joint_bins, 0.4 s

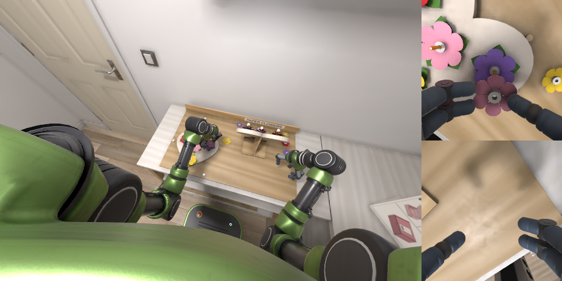R joints 19 -2 124 40 -105 122, 438 -274 112, 0 0 -100, -57 -82 0, 62, tips 0 -40 139, 12 39 140, -12 39 140. L joints -6 0 116 24 -84 145, 494 135 84, 0 1 -100, 71 -70 0, 34, tips 0 26 129, 12 -25 130, -12 -25 131. Torso joints 621. Base. Camera 97 18 811, 49 14 -86, 28 -96 0

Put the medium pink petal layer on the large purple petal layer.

128 128 128 128 128 128 125 128 128 128 128 128 128 128 128 128 124 125 130 126 130 131 60 128 128 128 128 128 128 128 128 128 128 128 128 128
